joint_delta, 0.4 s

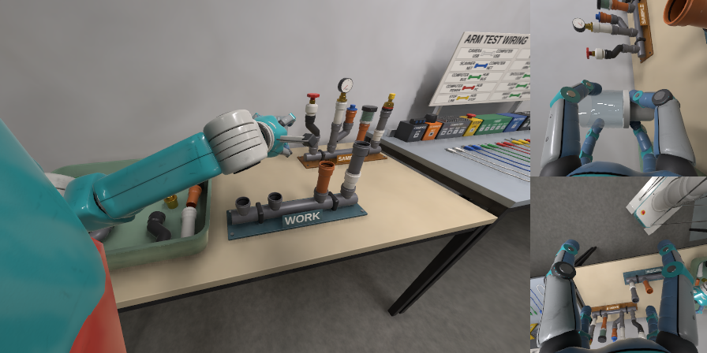R joints 109 40 -81 78 -67 94 151, 487 -100 466, 0 0 -100, 0 100 0, 126, tips 0 -73 123, 72 0 123, 0 72 123, -72 0 123. L joints 2 26 -26 126 -38 -73 109, 468 324 244, 88 38 -27, 14 -77 -63, 52, tips 0 26 122, 39 0 122, 0 -39 122, -27 0 122. Torso joints 523. Base. Head 43 33. Camera 141 61 397, 61 57 -55, 68 -73 0

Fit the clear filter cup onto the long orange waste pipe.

R500500500501500499500500t500500500i500500500m500500500r500500500 L585449415352331600579485t500478489i466503487m497534487r531503484 T501 B500500500
